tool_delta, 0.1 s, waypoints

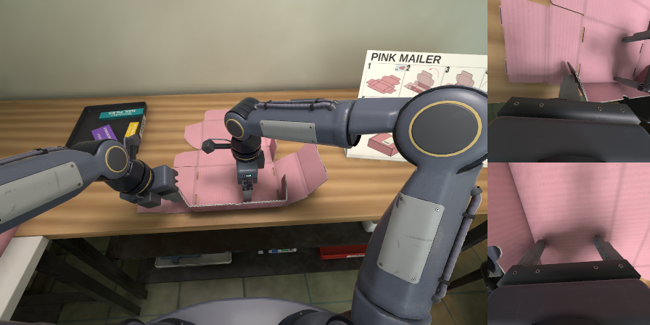R 5 526 386, 0 100 0, -8 0 100, 100. L -169 493 320, 31 91 28, 94 -34 7, 0. Base. Camera 541, 0 75 66, 100 0 0

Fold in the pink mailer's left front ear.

R500502512500500502499 L515535511490479498501 B500500500
